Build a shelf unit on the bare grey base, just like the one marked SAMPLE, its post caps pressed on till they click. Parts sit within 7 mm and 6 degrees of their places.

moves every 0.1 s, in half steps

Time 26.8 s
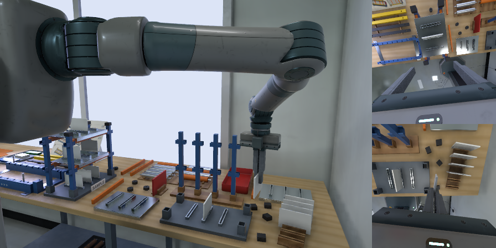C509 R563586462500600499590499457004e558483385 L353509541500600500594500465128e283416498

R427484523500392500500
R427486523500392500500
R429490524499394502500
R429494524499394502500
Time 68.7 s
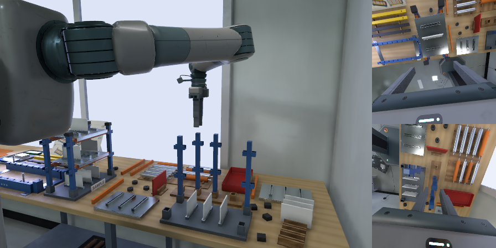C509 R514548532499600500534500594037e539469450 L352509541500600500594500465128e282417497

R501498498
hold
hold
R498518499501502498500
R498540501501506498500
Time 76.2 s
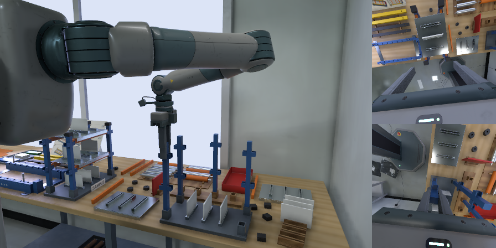C509 R481569479500600500536500593022e549477434 L352509541500600500594500465128e282417497

hold
hold
hold
R501498498
hold
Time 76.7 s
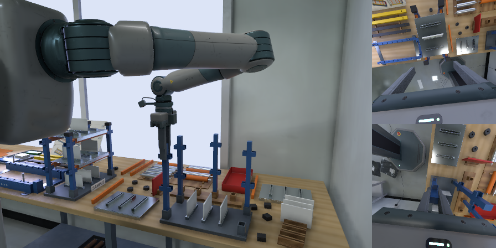C509 R481569479501600500536500593022e549477434 L352509541500600500594500465128e283417498

hold
hold
hold
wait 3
R499498498500500500515
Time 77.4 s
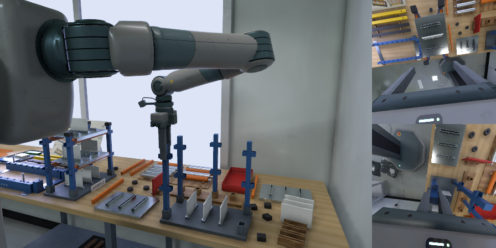C509 R481569479501600500536500593022e549477434 L352509541500600500594500465128e283417498

hold
hold
R501482498
R501458498
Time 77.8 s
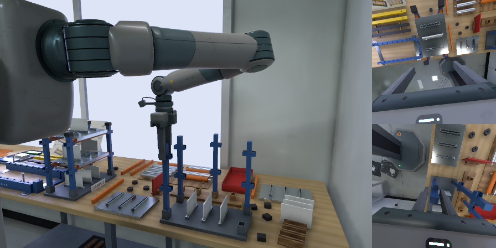C509 R481569479500600500536500593037e549477434 L352509541500600500594500465128e283417498

R501428498
R499404496
R504390499500512500500e501438482
R511388505500534500500e502436478
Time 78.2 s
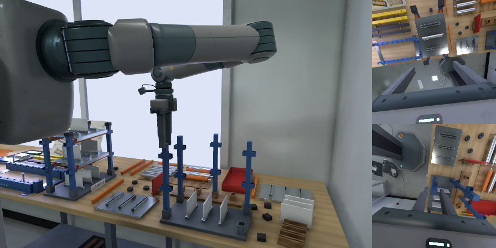C509 R481555479500600500537500593037e549469432 L352509541500600500594500465128e283417498

R528398518500560500500e500444477
R545414531500584500500e503456474
R561434542500600500500e502470478
R568450548500608500500e503478480
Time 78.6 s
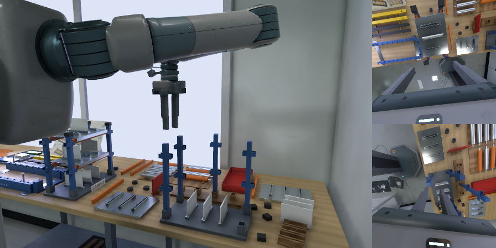C509 R488540483500600500572500570037e550461427 L352509541500600500594500465128e283417498

R569460550500610500500e501482488
R567468550500610500500e500486494
R561474550500610500500e498488499
R557478549500610500500e493488509
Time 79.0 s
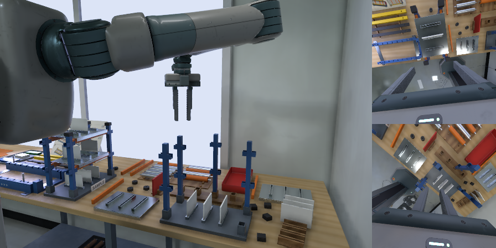C509 R499534492500600499599501514037e550458425 L352509541500600500594500465128e283417498

R552484550501610498500e491490516
R550492551501610498500e490492522
R549502553501610498500e489494526
R553510554501610498500
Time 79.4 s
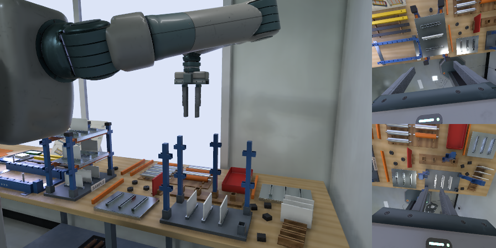C509 R506533500499600499592500460037e549457427 L352509541500600500594500465128e283417498

R558516554501610498500
R560520554501610498500
R563524555501610498500
R567528556501610498500
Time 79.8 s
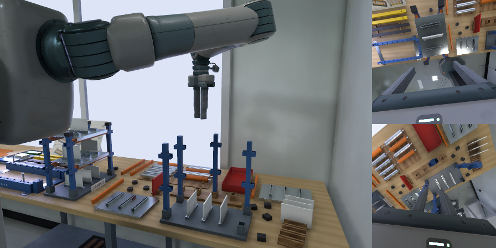C509 R516536509499600499550499414037e548458431 L352509541500600500594500465128e282417497

R571530559502608499500e485512539
R571532559502602499500e482510543
R566532554501590498500e481516545
R556528545501572498500e482518543
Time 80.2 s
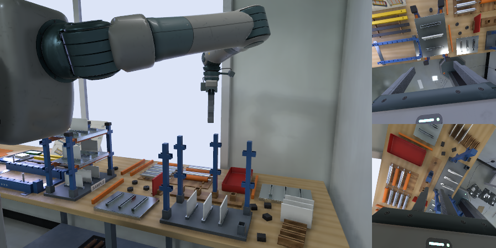C509 R527541519499600499492499400037e545460437 L352509541500600500594500465128e282417497

R541530532501550498500
R522536517
R509530507502512499500
R502518501
